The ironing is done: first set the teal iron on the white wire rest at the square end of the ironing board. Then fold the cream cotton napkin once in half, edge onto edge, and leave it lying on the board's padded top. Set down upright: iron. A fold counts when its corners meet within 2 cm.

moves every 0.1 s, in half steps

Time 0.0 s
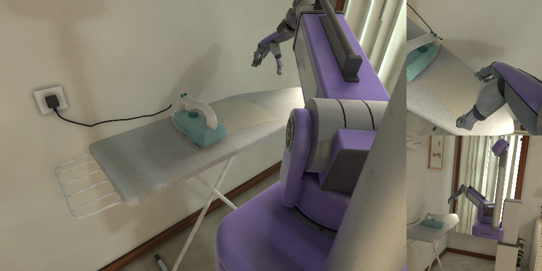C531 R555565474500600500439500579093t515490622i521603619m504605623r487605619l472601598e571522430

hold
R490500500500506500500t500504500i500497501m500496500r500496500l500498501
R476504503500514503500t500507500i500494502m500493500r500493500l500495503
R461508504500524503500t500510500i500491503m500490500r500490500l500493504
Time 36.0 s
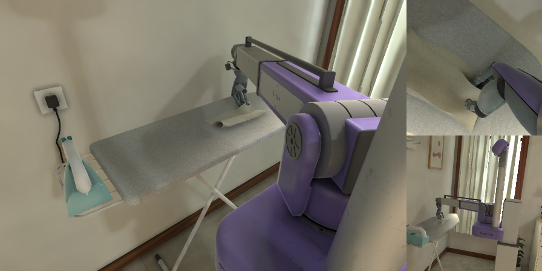C531 R544618509537566434462575554029t514525622i521570624m504568623r487569619l472571608e541562504

Rr500503500
Ri500500499
hold
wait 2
R500498500
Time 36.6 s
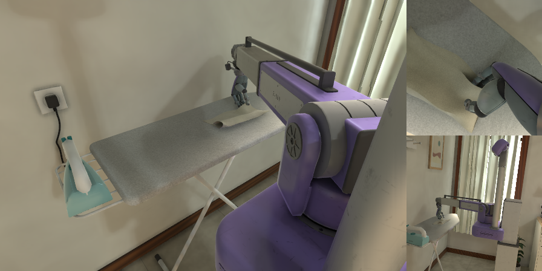C531 R544618509537566434462575554030t515525622i521570623m504570623r487570620l472572608e541562504

R499496509505500503500
R498494520511500508500
R498492530516500511500
R498490535520500514500
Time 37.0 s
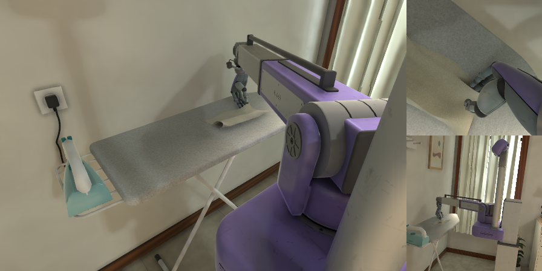C531 R543617515533573440458568560030t515525622i521570623m504570623r487570620l472572608e542561505

R498488535523500516500
R500478534525500517500
R506452533528500519500
R516426533530500521500
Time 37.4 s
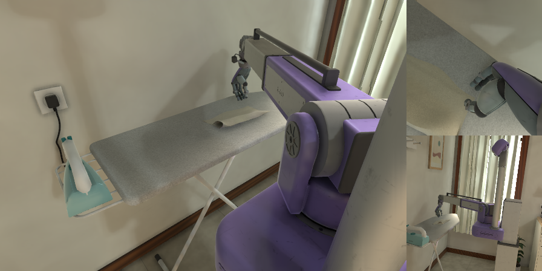C531 R543611523523586455450550571030t515525622i521570623m504570623r487570620l472572608e548555503

R531408526530500521500
R541398521530500521500
R551402514526500518500
R555408512521500515500
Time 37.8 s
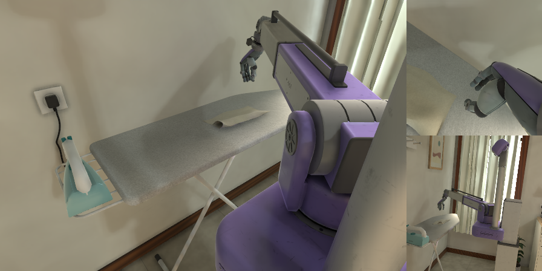C531 R551591528511596473445528578030t515525622i521570623m504570623r487570620l472572608e561539497

R553422508516500511500
R543440505513500509500
R525466503
hold
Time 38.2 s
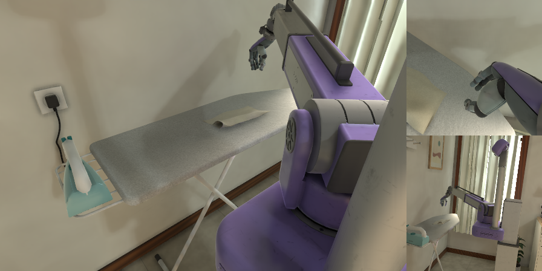C531 R559581530505598480443519580030t515525622i521570623m504570623r487570620l472572608e572530494

hold
hold
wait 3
R498500496502500501500
hold
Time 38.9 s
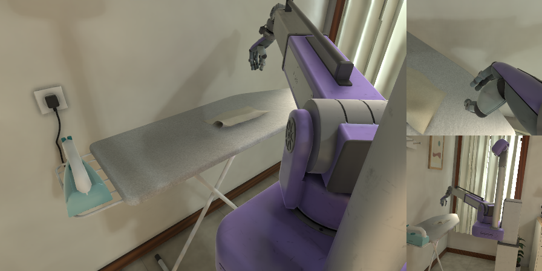C531 R558582530505598480444519580030t515525622i521570623m504570623r487570620l472572608e572530494

R500498497
hold
hold
hold
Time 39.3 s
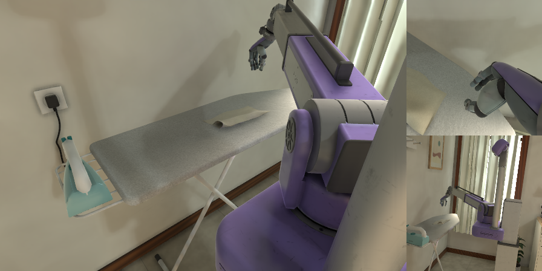C531 R558582530505598480443519580030t515525622i521570623m504570623r487570620l472572608e572530494

hold
hold
hold
hold
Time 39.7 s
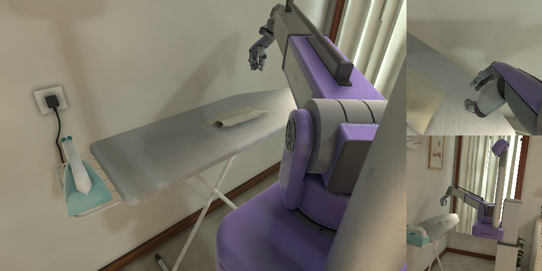C531 R558582530505598480443519580030t515525622i521570623m504570623r487570620l472572608e572530494

done
